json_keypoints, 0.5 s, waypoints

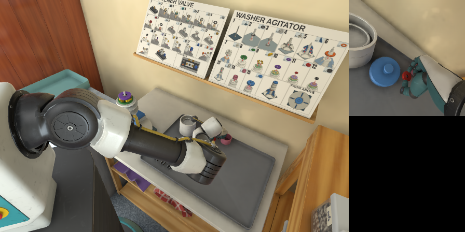R 272 -690 36, 0 0 -100, 60 -80 0, 14, tips 17 26 107, 17 66 108, 6 45 64, -10 42 58, -22 41 52. Base. Camera -299 -286 820, 70 -22 -68, -27 -96 3
{"arm": {"points": [271.5, -689.8, 156.5, 261.4, -676.4, 36.4, 282.2, -703.7, 36.5], "thumb": [17.3, 26.0, 106.7], "index": [17.3, 66.2, 108.0], "middle": [6.4, 44.6, 64.5], "ring": [-10.4, 41.5, 57.6], "little": [-21.7, 40.9, 52.0]}, "base": [0.0, 0.0, 0.000]}

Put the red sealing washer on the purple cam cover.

{"arm": {"points": [370.6, -562.0, 254.0, 363.4, -555.1, 134.0, 378.4, -568.4, 134.0], "thumb": [17.4, 27.9, 105.5], "index": [18.5, 61.7, 106.5], "middle": [6.4, 44.7, 64.5], "ring": [-10.6, 41.7, 57.5], "little": [-21.1, 40.1, 52.5]}}
